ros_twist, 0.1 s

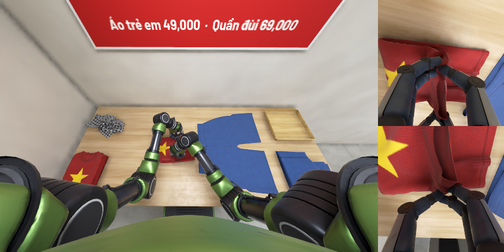R 386 68 869, 0 0 -100, 14 -99 0, 0, tips 0 -3 140, 12 8 145, -12 0 143. L 534 88 866, 0 0 -100, 13 -99 0, 0, tips 0 4 140, 12 -7 144, -12 -8 144. Base. Head 0 57. Camera 103 0 1678, 54 0 -84, 0 -100 0

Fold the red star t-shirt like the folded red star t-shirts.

right_twist: {linear: {x: 0.001, y: 0.025, z: 0.035}, angular: {x: 0.09, y: -0.08, z: 0.00}}
right_gripper: {position: 0.000}
right_thumb: {thumb_x: 0.000, thumb_y: 0.000, thumb_z: 0.000}
right_index: {index_x: 0.000, index_y: 0.000, index_z: 0.000}
right_middle: {middle_x: 0.000, middle_y: 0.000, middle_z: 0.000}
left_twist: {linear: {x: -0.001, y: 0.022, z: 0.033}, angular: {x: 0.00, y: 0.00, z: 0.00}}
left_gripper: {position: 0.000}
left_thumb: {thumb_x: 0.000, thumb_y: 0.000, thumb_z: 0.000}
left_index: {index_x: 0.000, index_y: 0.000, index_z: 0.000}
left_middle: {middle_x: 0.000, middle_y: 0.000, middle_z: 0.000}
cmd_vel: {linear: {x: 0.000, y: 0.000}, angular: {z: 0.00}}
head: {pan: 0.00, tilt: 0.00}
